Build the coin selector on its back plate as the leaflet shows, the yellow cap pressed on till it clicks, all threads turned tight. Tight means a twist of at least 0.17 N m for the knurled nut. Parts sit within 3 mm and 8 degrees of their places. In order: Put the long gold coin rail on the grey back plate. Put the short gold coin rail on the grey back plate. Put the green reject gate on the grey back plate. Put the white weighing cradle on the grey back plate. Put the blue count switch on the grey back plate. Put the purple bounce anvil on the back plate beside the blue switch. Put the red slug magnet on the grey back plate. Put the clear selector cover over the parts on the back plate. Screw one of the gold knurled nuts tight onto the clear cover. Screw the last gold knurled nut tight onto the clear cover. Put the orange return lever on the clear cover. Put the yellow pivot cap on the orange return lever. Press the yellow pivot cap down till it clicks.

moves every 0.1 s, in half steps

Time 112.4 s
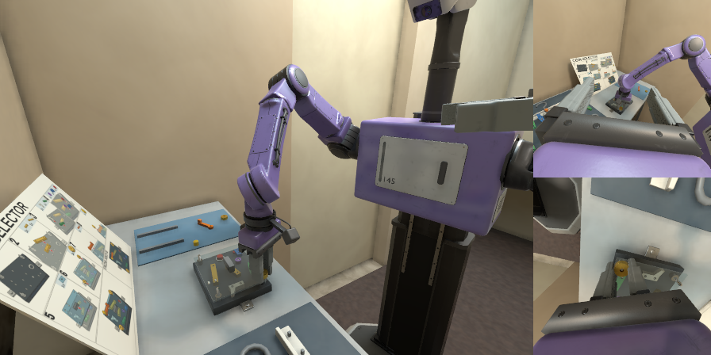C518 R496596374500600500442500418023e515492437 L556504332411509544545503589094e685526312

R500502496500502500500
hold
hold
R500502496500512500500e500498502
R500502496500522500500
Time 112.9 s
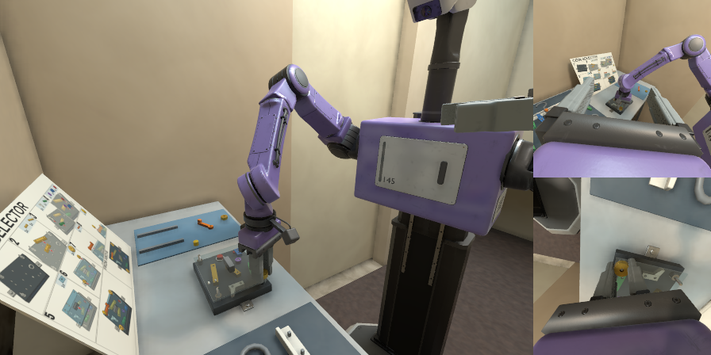C518 R496596374500600500441500419023e516492437 L556504332411509544545503589094e685526312

R500502496500524500500
R500502496500520500500
hold
hold
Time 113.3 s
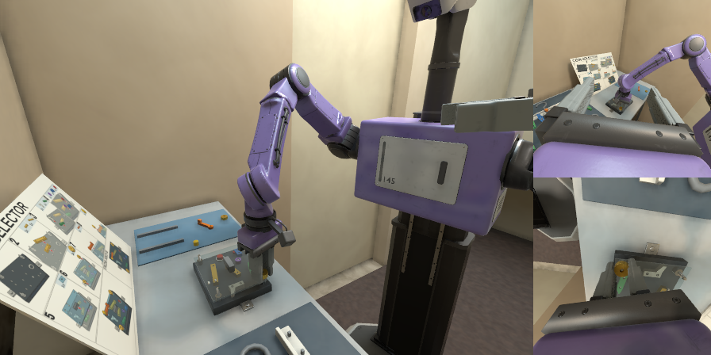C518 R496596374500600501432501427024e516491436 L556504332411509544545503589094e685526312

hold
R498502496498502500513
hold
hold
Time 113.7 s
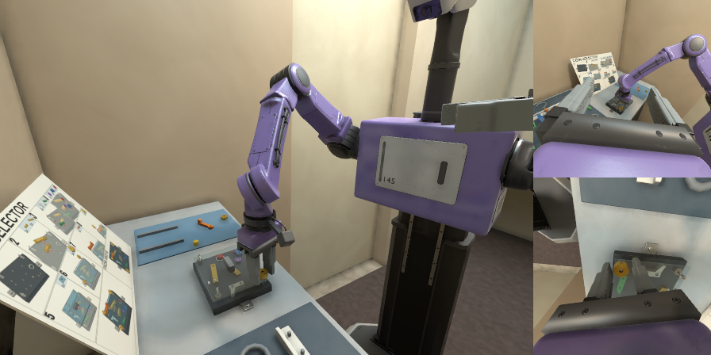C518 R495596373500600500431500428037e516491436 L556504332411509544544503590094e685526312

R500502500
R500500502
R500488502
R500474504500498500500
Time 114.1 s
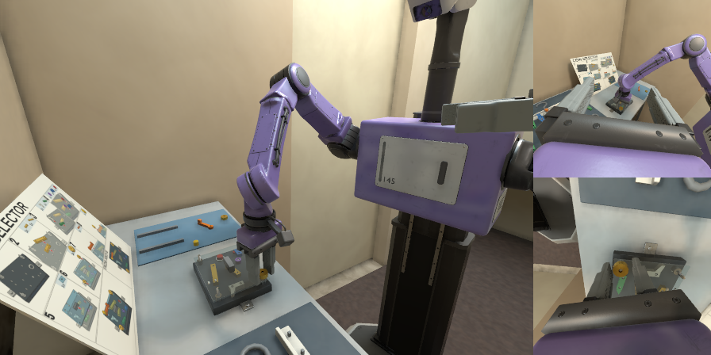C518 R495596373500600500431500428037e516491437 L556504332411509544544503590094e685526312

R496456512500488500500
R491450526500472500500
R480460551500444500500e478488573
R468480573500420500500e463502593
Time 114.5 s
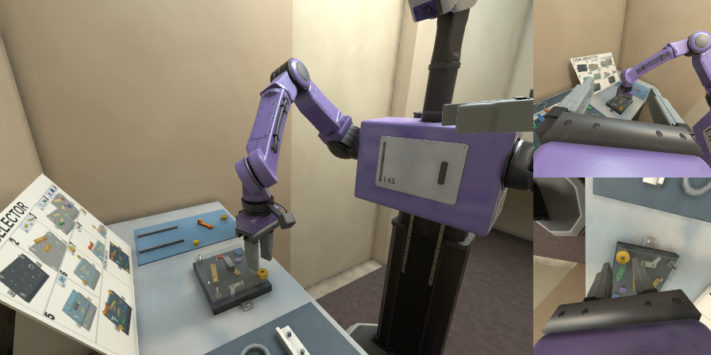C518 R494588377500600500441500419037e516487443 L556504332411509544545503589094e685526312

R461496589502400500500e453516608
R459502597500392500500e456526615
R459502599500388500500e462534621
R459502601500386500500e468542623
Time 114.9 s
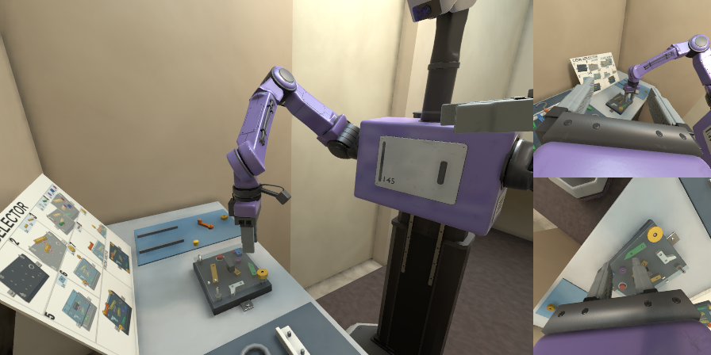C518 R487587392500600499498499400037e508491463 L556504332411509544545503589094e685526312

R459502601502386500500e476548621 L502502500
R457504603502386500500e484554619
R457504603502388500500e492560616
R457502603502386500500e502566614
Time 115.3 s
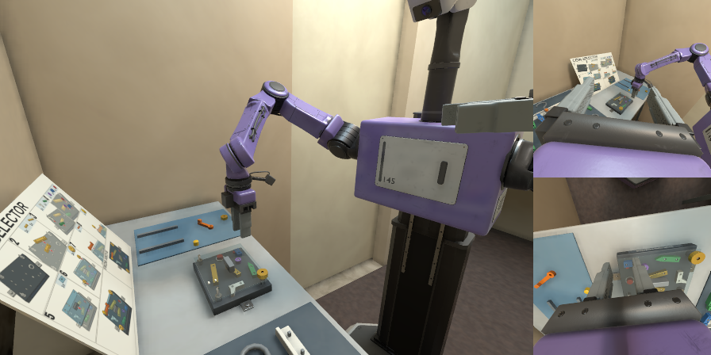C518 R480587410500600499561499420037e505501483 L556504332411509544545503589094e685526312

R457502601502386500500e507572610
R457502601502386500500e515578604
R457502601502388500500
R457504603502388500500
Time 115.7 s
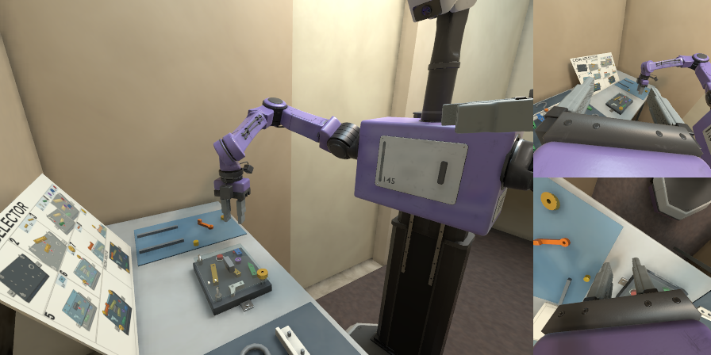C518 R473587427500600499597500475037e506514501 L556504332411509544545503589094e685526312

R457504603502386500500
R457504601500386500500
R457502601500386500500
R459502601502388500500e533600545
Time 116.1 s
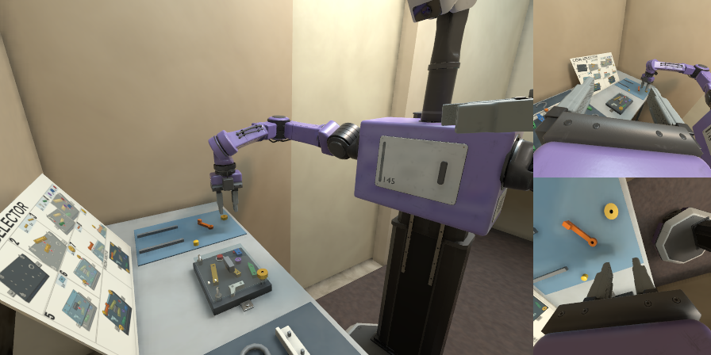C518 R466587444501600499592500540037e512531514 L556504332411509544545503589094e685526312

R461502595502394502500e533576535
R465506587502406502500e529556523
R472520567502430500500
R481534543502454500500
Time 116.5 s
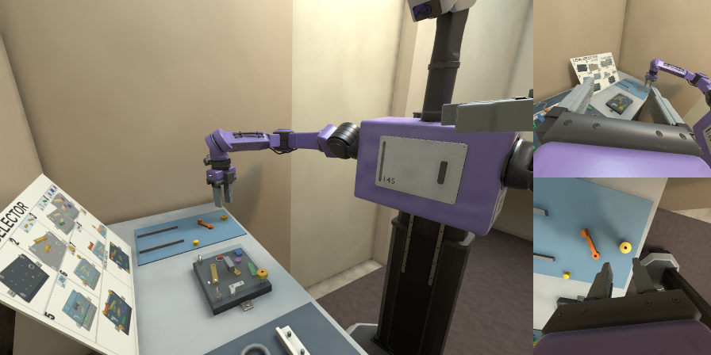C518 R460588459500600499555501583037e517543519 L556504332411509544545503589094e685526312

R491544522502476500500
R496546508
R498536502
R500524500
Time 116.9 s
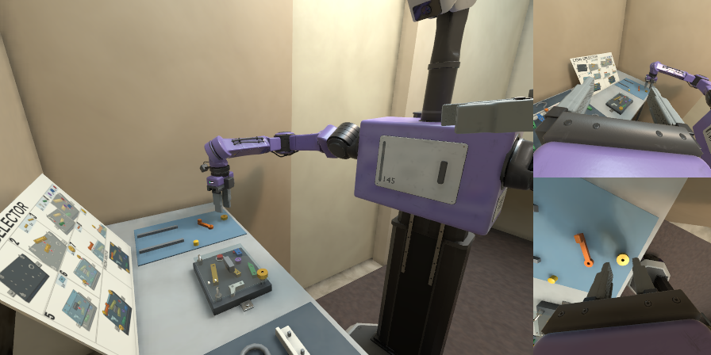C518 R458595461500600500546500589037e518546520 L556504332411509544544503590094e685526312

hold
hold
hold
hold
R500510500
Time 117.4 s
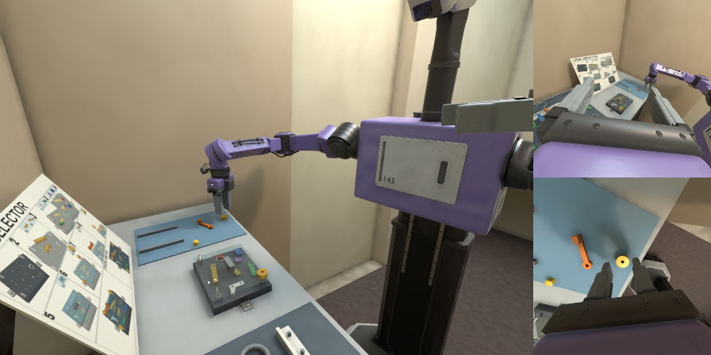C518 R458596461500600500546500589037e518546520 L556504332411509544545503589094e685526312

R500520500
R502532502
R502538502
R502536502
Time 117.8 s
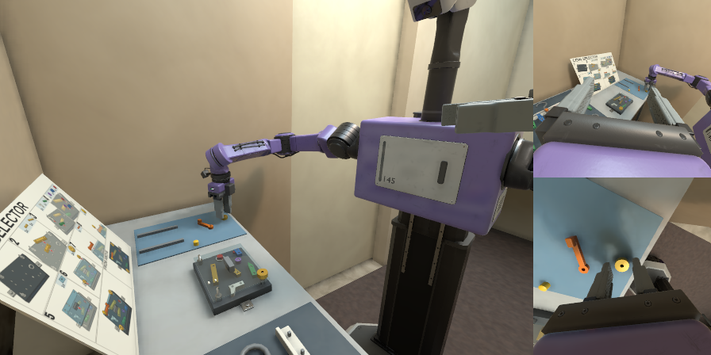C518 R459601462500600500546500589037e519547520 L556504332411509544545503589094e685526312

R500530500
R500520500
hold
hold
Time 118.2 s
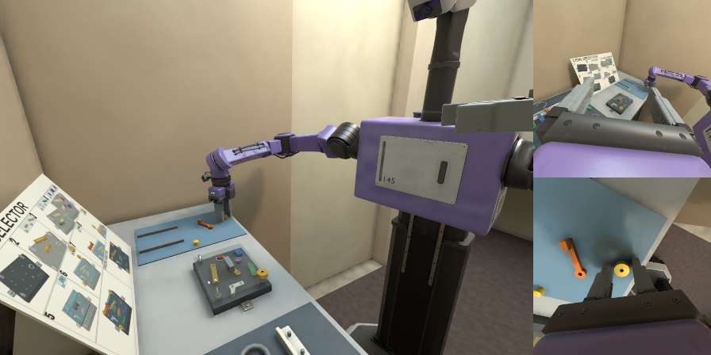C518 R459604462500600500546500589037e519547520 L556504332411509544545503589094e685526312

hold
R500502498500500500463
hold
hold
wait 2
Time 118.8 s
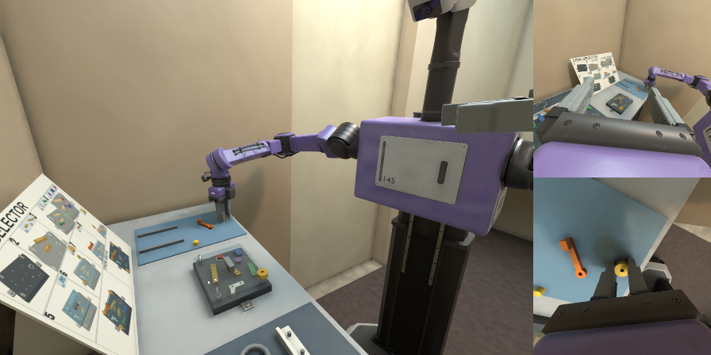C518 R459604461500600500546500589023e519547520 L556504332411509544545503589094e685526312

hold
R500494500
R500482500
R500458494500496500500
R499436484500490500500
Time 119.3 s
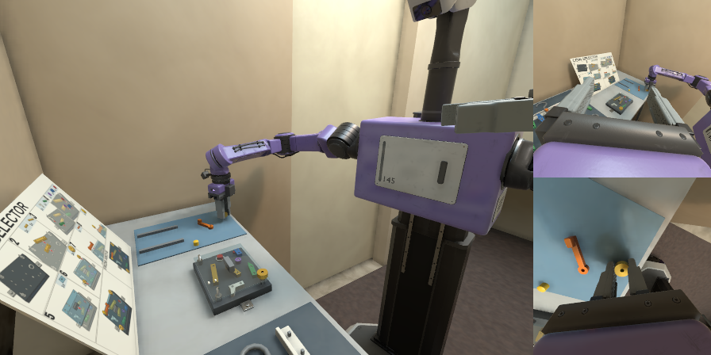C518 R459600461500600500545500589023e519547520 L556504332411509544545503589094e685526312

R497424456500474500500
R496426424500456500500
R493446392500438500500
R490470374500426500500
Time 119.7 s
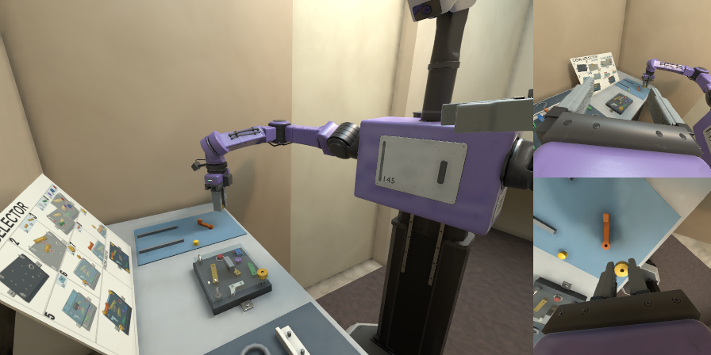C518 R458588448500600501521499598023e512533515 L556504332411509544544503590094e685526312

R490490362500420500500
R492500358498416500500
R491504356498416500500
R491504356496416500500
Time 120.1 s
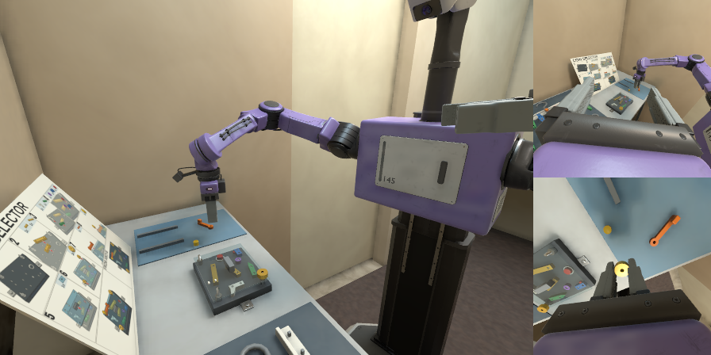C518 R456587425500600501473499596023e503515495 L556504332411509544544503590094e685526312

R491504356496416500500e464486377
R492502358498416500500e470500377
R492504366498422500500
R492506380498430500500
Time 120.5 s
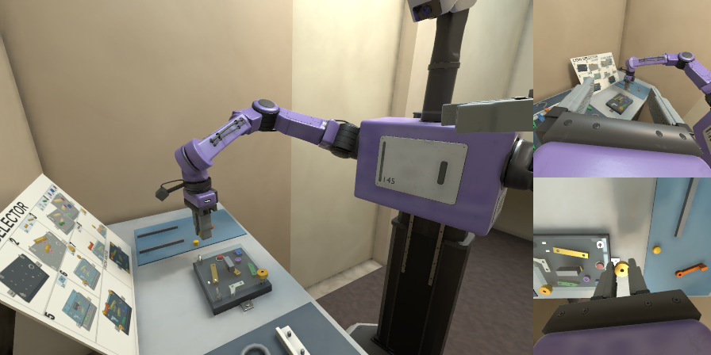C518 R455587402500600501432499573023e497513474 L556504332411509544544503590094e685526312

R495512410498448500500
R498520442498464500500
R497524472
R498524492
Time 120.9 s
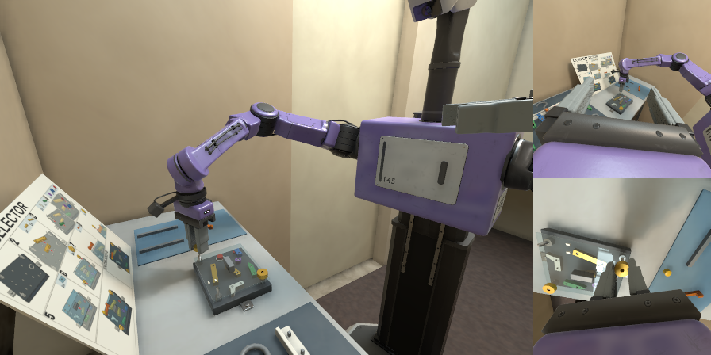C518 R455590392500600500418500558023e496516462 L556504332411509544544503590094e685526312

R498518500
R500512502
R500506500
R500504500
hold
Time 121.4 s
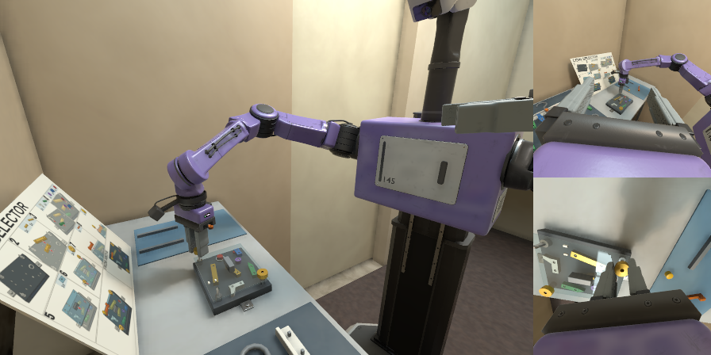C518 R455592392500600500418500558023e496517462 L556504332411509544545503589094e685526312

hold
R500504500
R500506500
R500510500
R500512500
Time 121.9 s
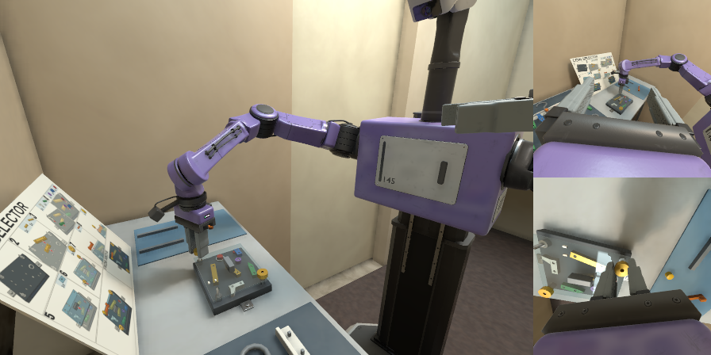C518 R455592392500600500418500558023e496517461 L556504332411509544545503589094e685526312

R500514500
R500514500
R500516500
R500516500
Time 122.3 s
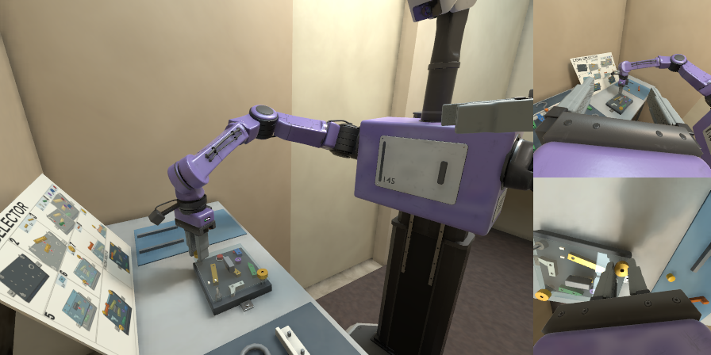C518 R455594392500600500419500558023e496518461 L556504332411509544545503589094e685526312

hold
R500508500
hold
hold
R500508500500530500500
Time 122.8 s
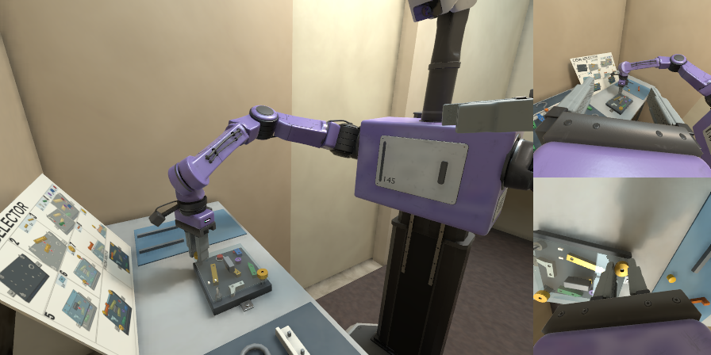C518 R455595392500600500419500558023e495518461 L556504332411509544545503589094e685526312

R500508498500562500500
R500508498500600500500e506484492
R500508498500620500500
R500508498500632500500
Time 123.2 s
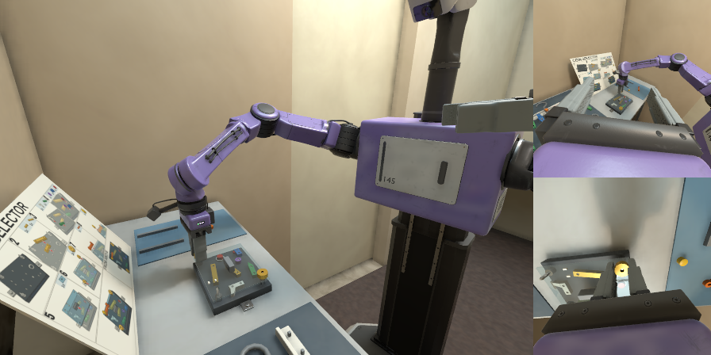C518 R455595392500600500453500588023e496516460 L556504332411509544545503589094e685526312

R500508498500634500500
R500508496500636500500
R498508496500636500500e511474480
R498508496500636500500e511476478
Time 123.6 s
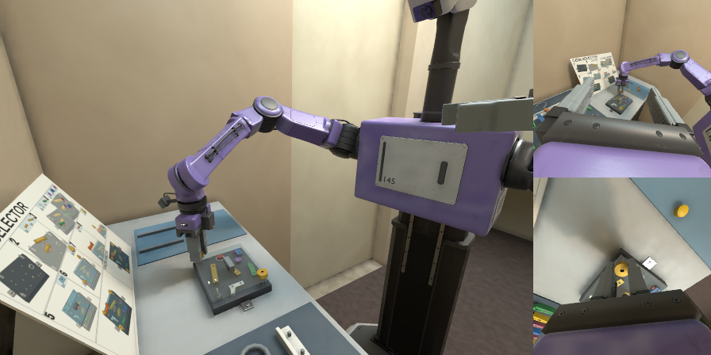C518 R455595392500600500529500596023e498511456 L556504332411509544545503589094e685526312

R498508498500636500500e511476480
R498508498500636500500
R498508498502636500500
R498508498502636500500
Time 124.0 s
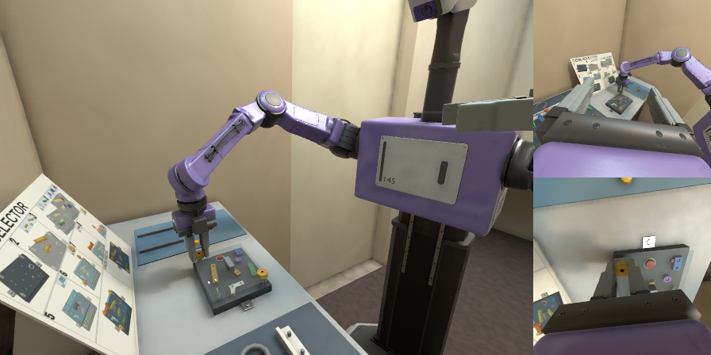C518 R455595392500600500588500547023e500507453 L556504332411509544545503589094e685526312

R498508498502638500500
R498508498502638500500
R498508498500636500500e519478469
R498508498500636500500e519482469
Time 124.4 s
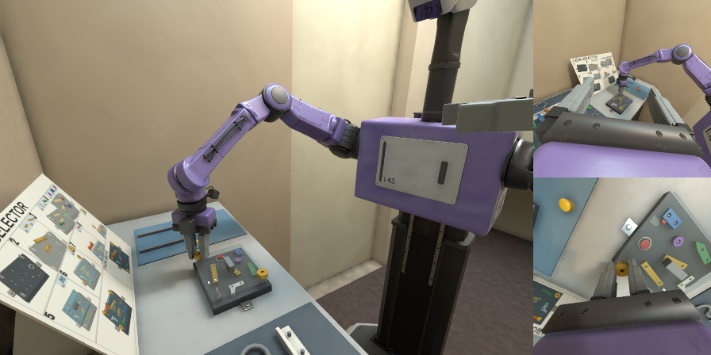C518 R455595392500600500596500470023e504503447 L556504332411509544544503589094e685526312

R498508498500636500500e521482467
R498508498502636500500e523484463
R498508498502636500500
R498508498502636500500
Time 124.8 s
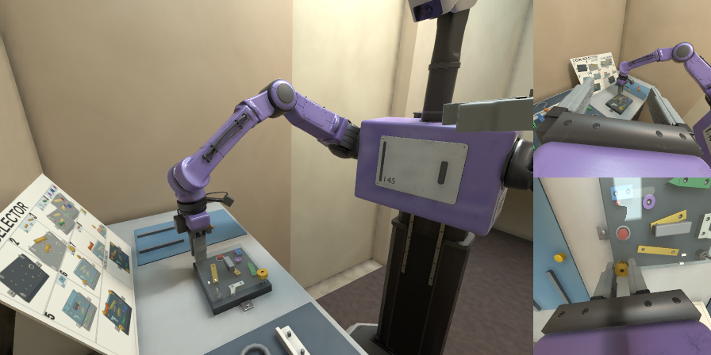C518 R455595392501600500547500412023e507500441 L556504332411509544544503589094e685526312

R498508498500638502500
R498508498500638502500
R498508498502636502500
R498508498502636500500
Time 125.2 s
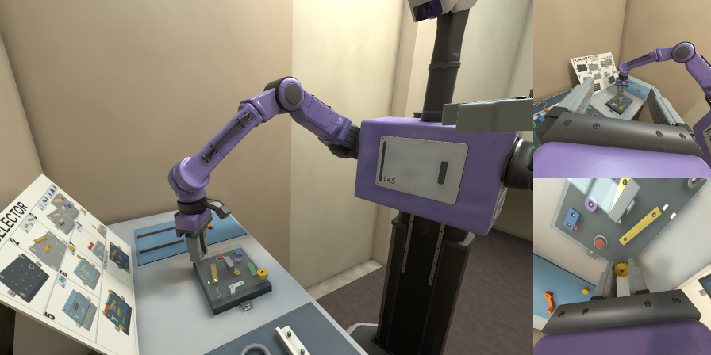C518 R455595392500600500470500405023e512498435 L556504332411509544544503590094e685526312

R498508498502634500500
R498508498500624500500
R498508498500606502500
R498508498500570500500
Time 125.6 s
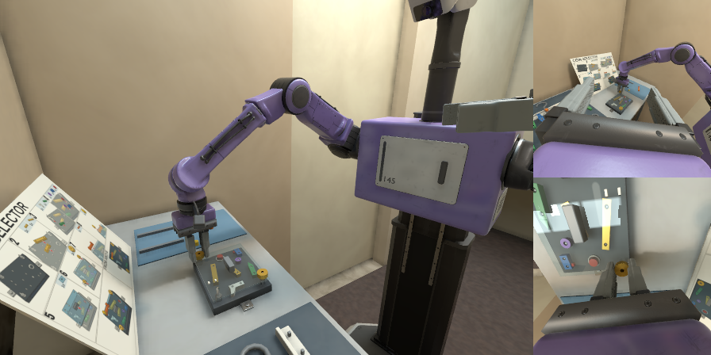C518 R455595391500600500414500449023e516498429 L556504332411509544544503589094e685526312

hold
R498508498500512500500
hold
hold
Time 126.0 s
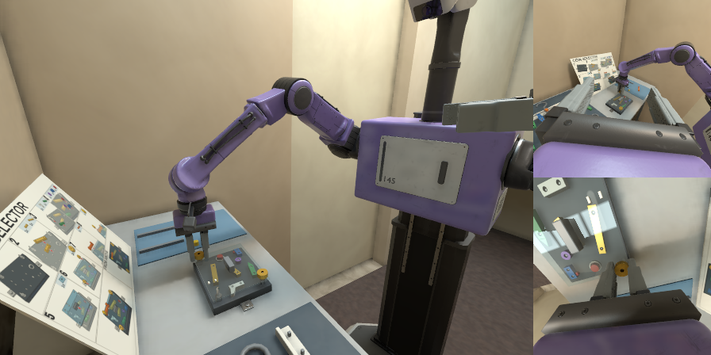C518 R455595391500600500407500462023e516498428 L556504332411509544545503589094e685526312

R498508498500502500510
R498508498500500500509
hold
hold
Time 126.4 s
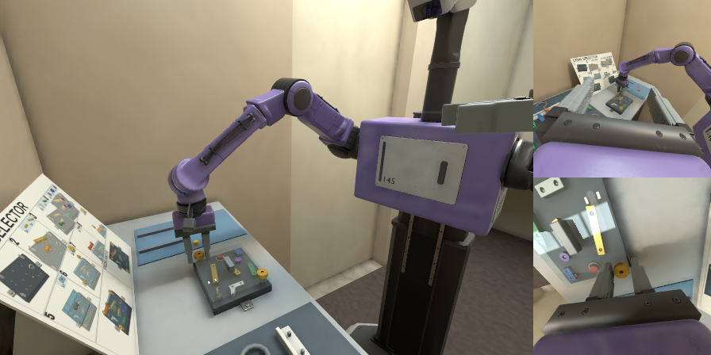C518 R454596391501600500407500463032e516499427 L556505332411509544544503590094e685526312

R500500500500496500500
R500500500500472500500
R500502502500440500500
R500504502500406500500
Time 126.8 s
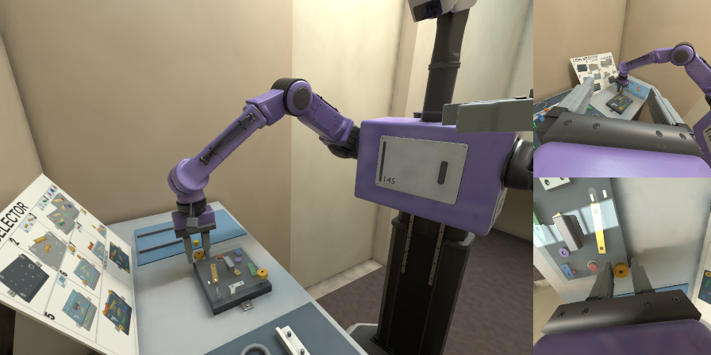C518 R454596391500600500413500450032e516499428 L556504332411509544544503590094e685526312

R500502502500386500500e479496537
R500502500500374500500
R500500498500370500500
R500500498500370500500
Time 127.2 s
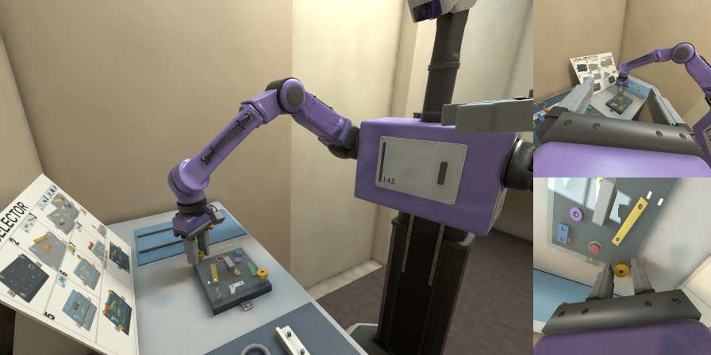C518 R454596391500600500465500406032e512499434 L556504332411509544545503589094e685526312

R500500498500370498500
R500502500500370498500
R500502502500370498500
R500502502498370500500
